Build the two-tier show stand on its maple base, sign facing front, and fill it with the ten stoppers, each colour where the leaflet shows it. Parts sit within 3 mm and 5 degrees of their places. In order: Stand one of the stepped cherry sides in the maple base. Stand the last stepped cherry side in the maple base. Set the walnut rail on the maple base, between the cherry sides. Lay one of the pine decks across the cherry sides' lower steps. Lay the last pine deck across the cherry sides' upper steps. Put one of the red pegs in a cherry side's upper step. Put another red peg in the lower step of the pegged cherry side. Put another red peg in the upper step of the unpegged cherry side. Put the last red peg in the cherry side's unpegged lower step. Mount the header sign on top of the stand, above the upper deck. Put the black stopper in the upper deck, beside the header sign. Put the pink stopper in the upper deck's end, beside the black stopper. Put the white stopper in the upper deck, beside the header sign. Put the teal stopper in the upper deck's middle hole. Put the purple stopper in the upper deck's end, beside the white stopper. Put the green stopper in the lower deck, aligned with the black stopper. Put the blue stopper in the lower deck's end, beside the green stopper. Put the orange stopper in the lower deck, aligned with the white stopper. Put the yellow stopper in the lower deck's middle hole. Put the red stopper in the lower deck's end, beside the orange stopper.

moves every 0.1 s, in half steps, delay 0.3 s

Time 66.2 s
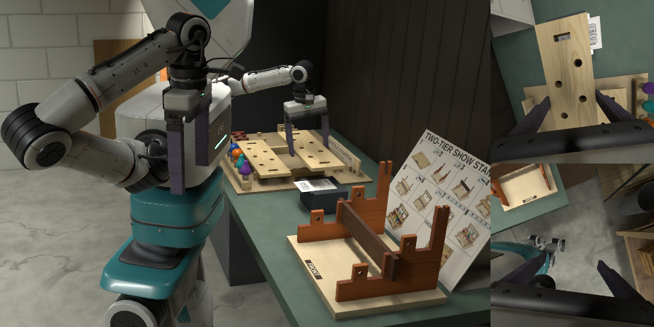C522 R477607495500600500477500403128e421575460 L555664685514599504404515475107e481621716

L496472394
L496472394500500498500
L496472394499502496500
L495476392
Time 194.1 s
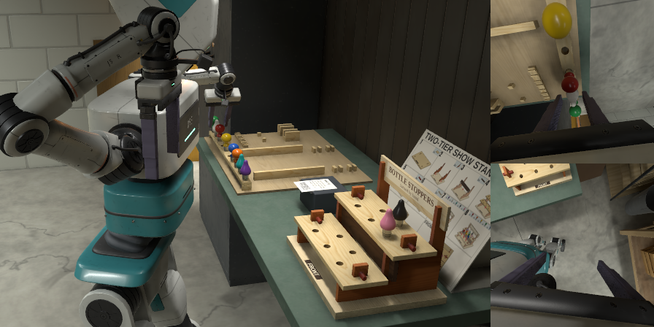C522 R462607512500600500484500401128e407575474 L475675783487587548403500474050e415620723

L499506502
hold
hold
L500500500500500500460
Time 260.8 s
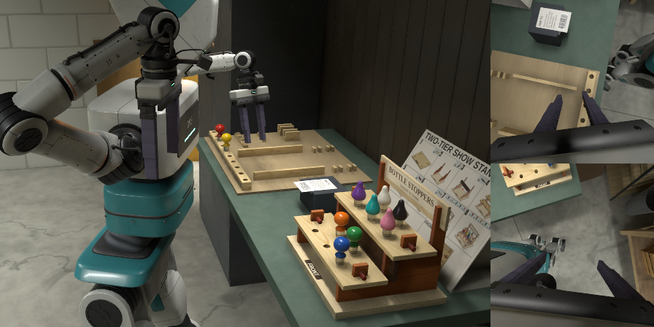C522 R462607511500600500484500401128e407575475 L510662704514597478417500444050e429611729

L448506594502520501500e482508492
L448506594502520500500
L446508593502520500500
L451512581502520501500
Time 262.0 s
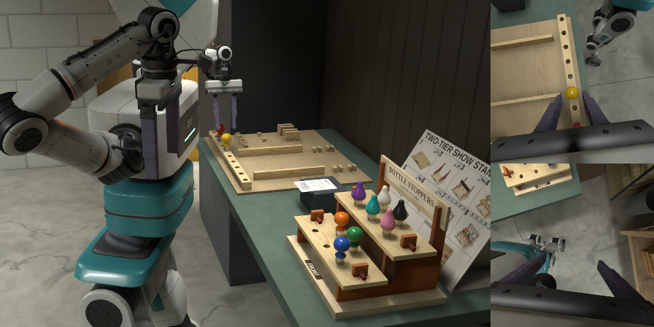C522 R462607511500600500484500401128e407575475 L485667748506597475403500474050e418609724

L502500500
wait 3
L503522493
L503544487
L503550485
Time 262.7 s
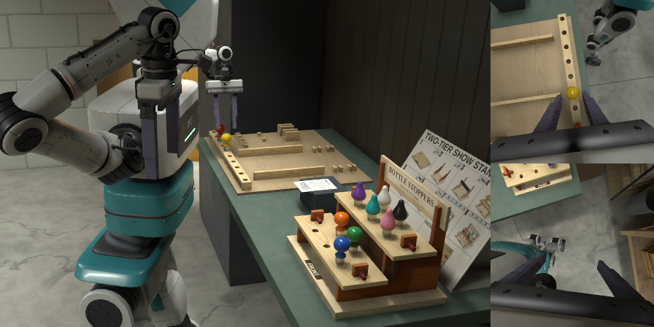C522 R462607512500600500484500401128e407575475 L485667747506597475403500474050e418609724

L502544489
L501524494
L500506498
L500500500
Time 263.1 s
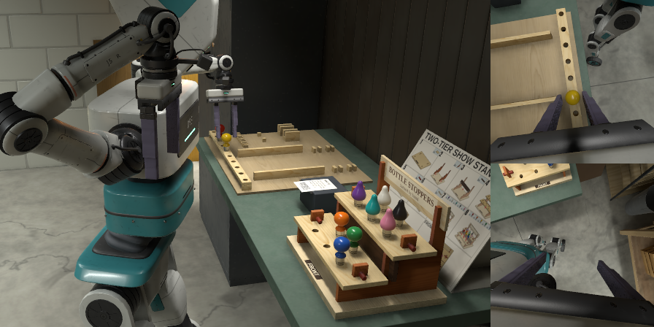C522 R462607512500600500484500401128e407575475 L486674745506597475403500474050e417610724

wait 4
L498500500
hold
hold
hold
L500500500500500500460
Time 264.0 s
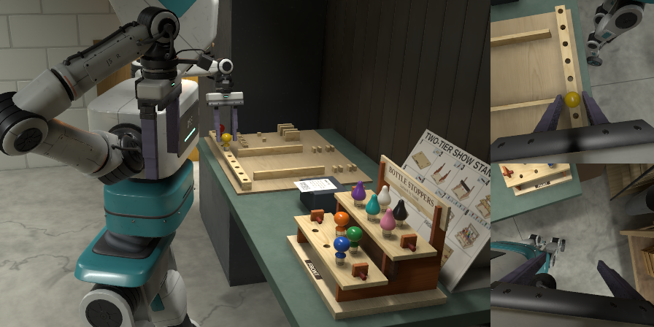C522 R462607512500600500484500401128e407575475 L486677744506597475403500474050e416611724

L500500500500500500460
L500500500500500500460
hold
hold
L500500500500500500464
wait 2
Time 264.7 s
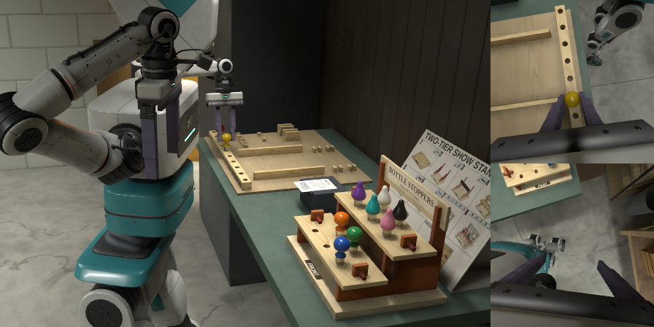C522 R462607511500600500484500401128e407575475 L486677744506597475403500474036e416611724

L500484500
L500456500500502500500
L509436488
L525430465
L540444443
L550472424
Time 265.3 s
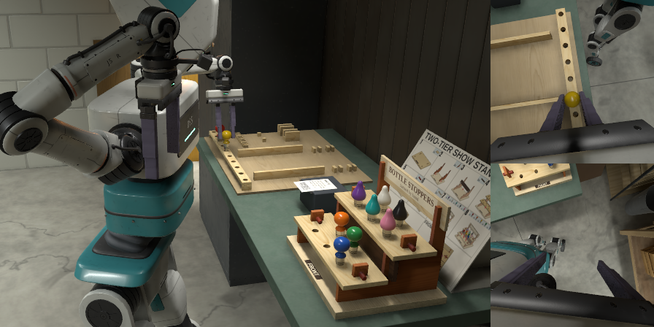C522 R462607512500600500484500401128e407575475 L486673745506597475403500475036e416610724

L553490411e523504511
L552496408e526508512
L549496404e530504513
L547494403e536498514
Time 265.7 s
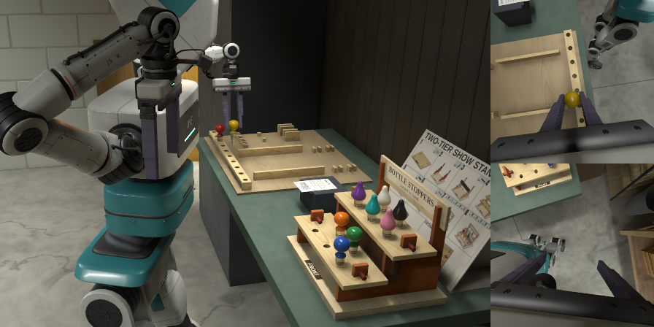C522 R462607511500600500484500401128e407575475 L494661733506597476403500475036e419607725

L543494404e542500515
L539496403e549504515
L536496399e557504515
L533496398e569508514
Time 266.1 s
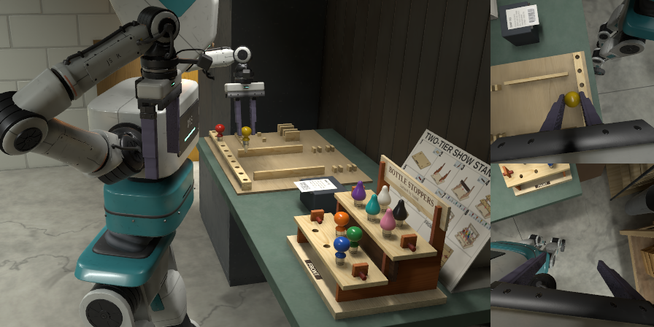C522 R462607512500600500483500401128e407575475 L505660712506597476403500475036e427607728

L531496398
L529494399
L528496399
L527496397
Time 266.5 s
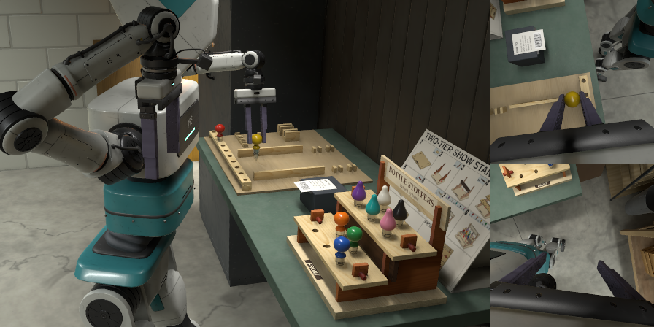C522 R462607512500600500484500401128e407575475 L513660689506597476403500475036e440608732

L525494396
L523494396
L523496396
L523496396
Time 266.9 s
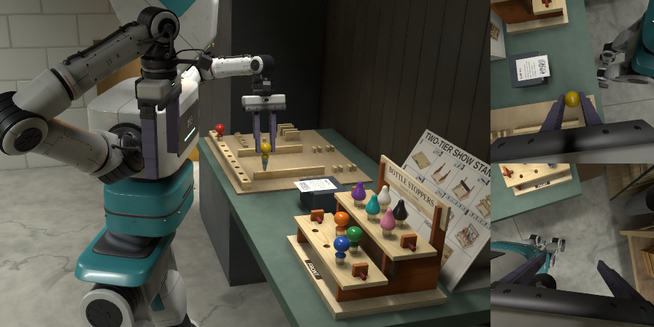C522 R462607512500600500484500401128e407575475 L519659667506597476403500475036e461611732

L523496396
L523496396e605506432
L523494396
L523494396
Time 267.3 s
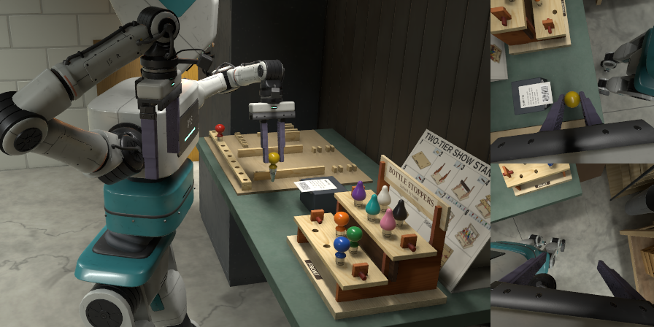C522 R462607512500600500484500401128e407575475 L524658646506597476403500475036e489616724

L523494396
L525494397
L528496399
L528498399
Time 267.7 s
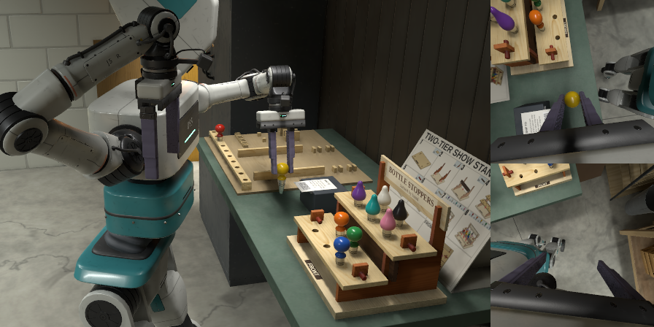C522 R462607512500600499484500401128e407575475 L530657620506597476403499475036e511616706

L529498399
L534498400e529488407
L536498401e521484407
L538498401
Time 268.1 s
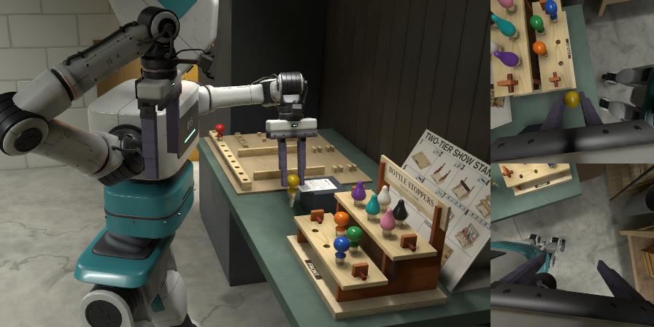C522 R462607512500600499484500401128e407575475 L535656597506597476403499475036e525615684

L543500402
L547500405
L544506416
L536510434
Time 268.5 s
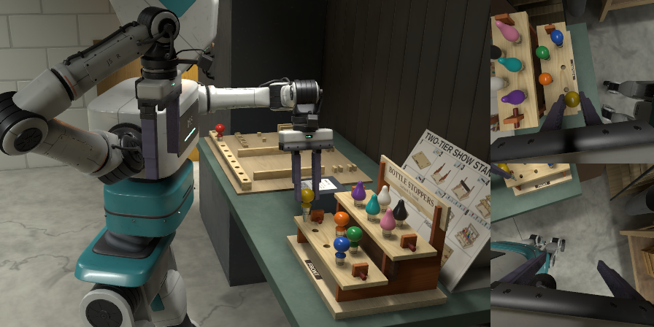C522 R462607512500600500483500401128e407575475 L542656578505597476403499475036e530612662

L526510461
L513504485
hold
hold
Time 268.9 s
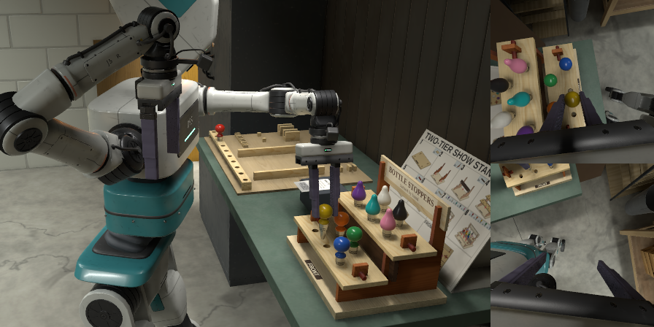C522 R462607511500600500484500401128e407575475 L552657556505597476403499475036e529611643

hold
L500508502
L500518502
L500526502
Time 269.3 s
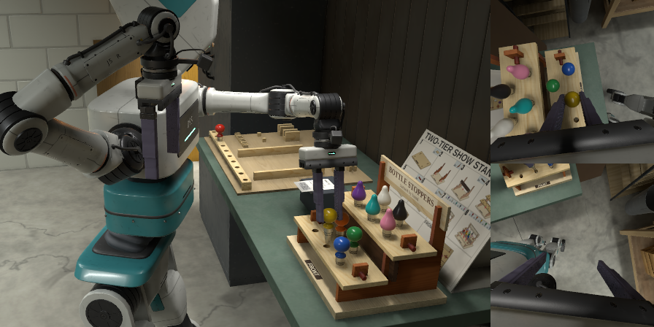C522 R462607512500600500484500401128e407575475 L553658554506597475403500475036e529611641

L500530502
L500526500
L500520500
L500514500
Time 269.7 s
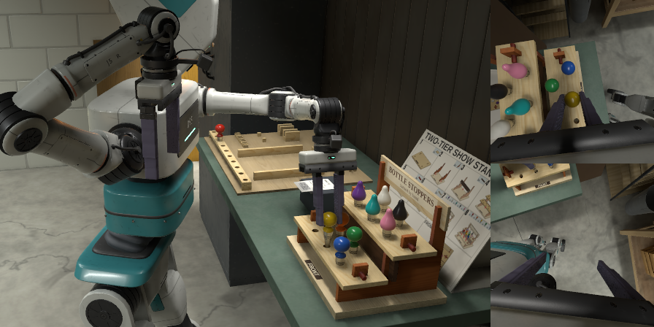C522 R462607512500600500484500401128e407575475 L553661554506597475403500475036e529613642

hold
L500502502
hold
hold
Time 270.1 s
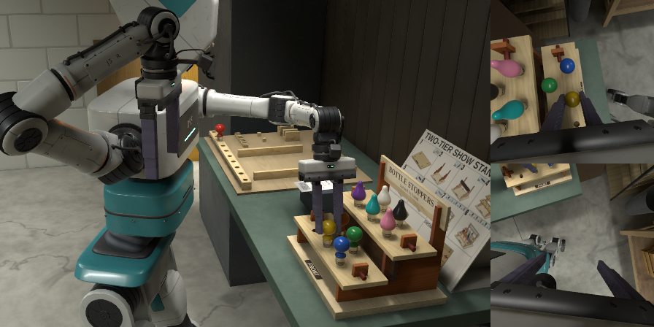C522 R462607511500600500484500401128e407575475 L553666554506597475403500475036e529616642

L500502502500502500514
hold
hold
hold
hold
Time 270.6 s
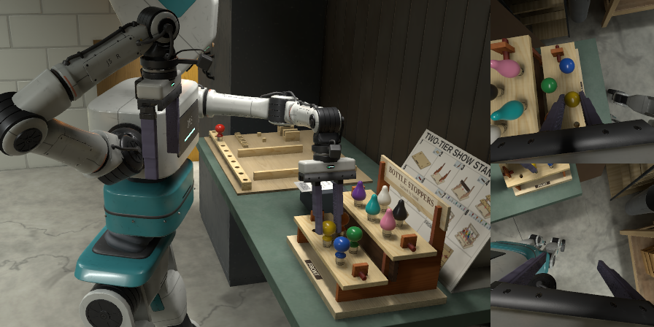C522 R462607511500600500484500401128e407575475 L553666554506596474403499476036e529616643

hold
L499484504e502482501
L497458513
L493444539502500501500
L484452572504500501500
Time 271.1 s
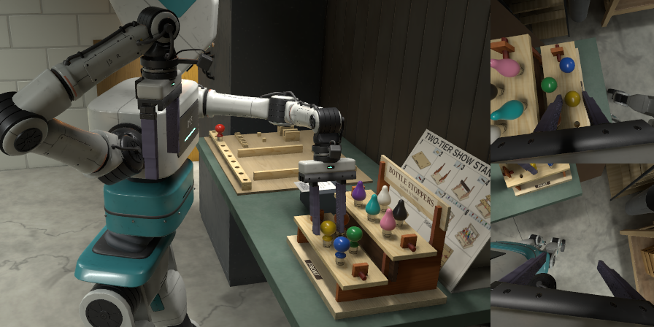C522 R462607512500600500484500401128e407575475 L553667554506597474403500476050e529617643

L479470593507498503500
L477488604507500503500
L474500607507500503500
L472506607509500504500e489504591
